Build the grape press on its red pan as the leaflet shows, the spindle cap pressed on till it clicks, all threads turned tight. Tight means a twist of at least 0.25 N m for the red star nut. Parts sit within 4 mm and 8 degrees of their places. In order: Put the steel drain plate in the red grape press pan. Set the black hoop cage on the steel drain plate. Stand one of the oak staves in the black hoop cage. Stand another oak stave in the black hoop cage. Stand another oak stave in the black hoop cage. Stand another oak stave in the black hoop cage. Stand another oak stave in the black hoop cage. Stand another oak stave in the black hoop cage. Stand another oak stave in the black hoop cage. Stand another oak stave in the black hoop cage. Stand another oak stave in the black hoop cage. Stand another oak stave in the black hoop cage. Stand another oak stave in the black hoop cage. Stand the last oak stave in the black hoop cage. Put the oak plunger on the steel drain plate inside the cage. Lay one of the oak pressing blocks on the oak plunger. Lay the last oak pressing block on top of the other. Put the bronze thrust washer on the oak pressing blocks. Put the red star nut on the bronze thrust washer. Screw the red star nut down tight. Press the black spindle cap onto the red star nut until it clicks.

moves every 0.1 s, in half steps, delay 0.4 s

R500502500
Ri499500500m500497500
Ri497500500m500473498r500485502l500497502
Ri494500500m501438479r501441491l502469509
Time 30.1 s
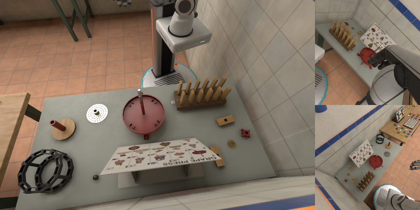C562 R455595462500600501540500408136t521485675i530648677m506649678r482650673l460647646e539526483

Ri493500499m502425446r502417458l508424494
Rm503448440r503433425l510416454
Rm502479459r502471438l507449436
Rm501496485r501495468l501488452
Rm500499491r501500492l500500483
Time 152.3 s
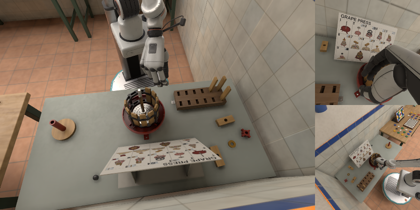C562 R508642364526596491472498404025t521543677i533589678m510590678r486557593l469556584e453527478

B519523500
R504504498 B527533500
B530536501
B527532501
B519521500
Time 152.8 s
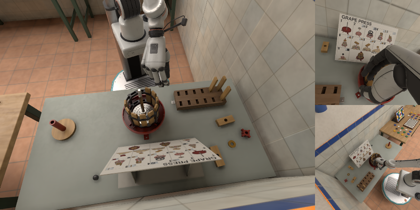C562 R514642362526596491472498404025t521543677i533589678m510590678r486557593l469556584e459527476

B508509500
hold
hold
hold
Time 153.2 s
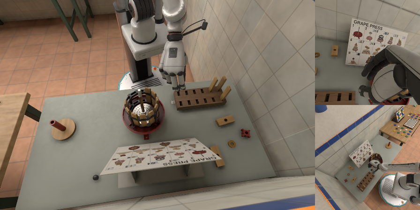C562 R531643357526596491473498404025t521543677i533589678m510590678r486557593l469556584e476527471

hold
R502502502500502500500
R518506511500512500500
R535512518500522500500
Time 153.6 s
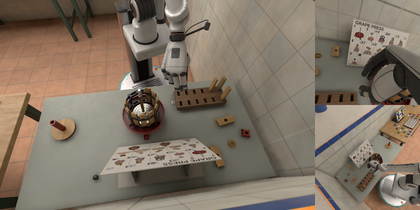C562 R531643357526596491473498404025t521543677i533589678m510590678r486557593l469556584e476527471

R547514524500530502500
R553516528502534502500
R557516529502536500500
R555516529502536500500
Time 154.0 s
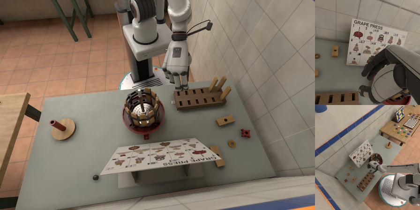C562 R535643359525596488464498407025t521543677i533589678m510590678r486558593l469556584e476527469

R555516529502534500500
R557518529502534500500
R557518529502536500500
R557518529504536500500
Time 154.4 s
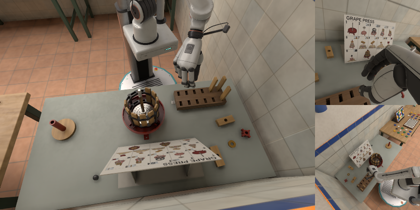C562 R546646364521596482440498420025t521543677i533589678m510590678r486558593l469556584e485527460

R555516529504534498500
R555516529502534498500
R555516527502534500500
R557518527504536500500
